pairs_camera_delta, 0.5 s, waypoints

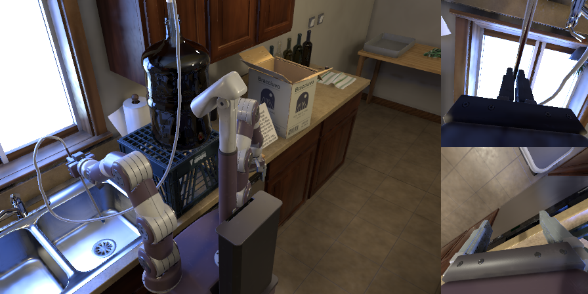R 144 155 1581, 1 82 57, -91 24 -33, 94. L -561 48 1313, -69 -17 71, -70 44 -57, 9. Base. Camera 2012, -1 -82 -57

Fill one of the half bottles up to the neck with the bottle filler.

L: position x=+9 y=-67 z=-114 rotation rx=+5.9 ry=-7.9 rz=+4.4 grip=-9
